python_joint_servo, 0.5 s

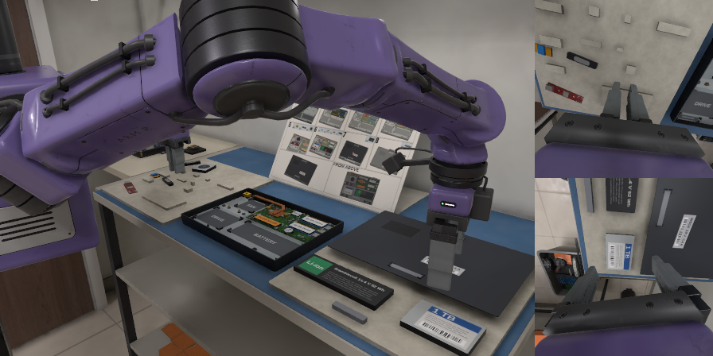R joints 130 50 29 80 98 82 -132, 555 -407 116, 0 0 -100, 87 50 0, 94. L joints 88 84 89 130 -61 -109 -83, 386 337 86, 2 6 -100, 27 -96 -6, 16. Torso joints 700. Base. Camera 94 -742 445, 44 83 -35, 87 -48 -4
right.servo_j([2.271, 0.867, 0.509, 1.402, 1.711, 1.435, -2.312])
right.gripper.move(0.094)
left.servo_j([1.533, 1.468, 1.554, 2.277, -1.064, -1.910, -1.447])
left.gripper.move(0.016)
torso.move(0.700)
base.move(0.000, 0.000, 0.000)

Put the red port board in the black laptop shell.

left.servo_j([1.523, 1.900, 1.519, 2.409, -1.088, -1.839, -0.913])
